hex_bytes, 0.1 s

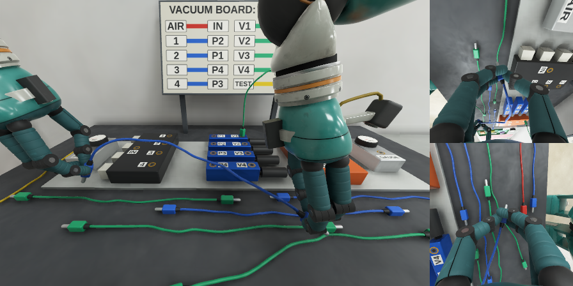R 130 177 137, 23 95 -19, -6 -18 -98, 0, tips 0 -7 144, 12 0 143, -12 15 147. L -228 154 210, 22 97 10, -4 -9 99, 0, tips 0 10 144, 12 2 143, -12 -12 147. Base. Head 0 29. Camera 247, 0 48 88, 100 0 0

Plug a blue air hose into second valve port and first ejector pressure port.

7D37967B385373F860FFF80080080080080080080080080080B86B7E67C07B1798FFF800800800800800800800800800800800800800800
